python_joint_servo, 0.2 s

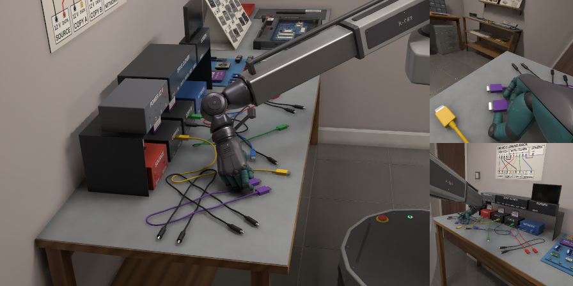R joints -46 74 297 42 -81 -66, 437 601 -3, -38 -18 -91, -36 93 -3, 18, tips 17 22 105, 17 73 104, 6 37 87, -8 31 78, -18 32 70. Torso joints 697. Base. Camera -20 1781 777, 38 -80 -46, -91 -41 -4
arm.servo_j([-0.803, 1.283, 0.297, 0.742, -1.420, -1.150])
arm.gripper.move(0.018)
arm.move_thumb(0.017, 0.022, 0.105)
arm.move_index(0.017, 0.073, 0.104)
arm.move_middle(0.006, 0.037, 0.087)
arm.move_ring(-0.008, 0.031, 0.078)
arm.move_little(-0.018, 0.032, 0.070)
torso.move(0.697)
base.move(0.000, 0.000, 0.000)

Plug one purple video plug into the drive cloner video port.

arm.servo_j([-0.803, 1.282, 0.297, 0.734, -1.420, -1.147])
arm.gripper.move(0.013)
arm.move_thumb(0.018, 0.026, 0.104)
arm.move_index(0.018, 0.070, 0.105)
arm.move_middle(0.006, 0.036, 0.087)
arm.move_ring(-0.008, 0.031, 0.077)
arm.move_little(-0.018, 0.033, 0.070)
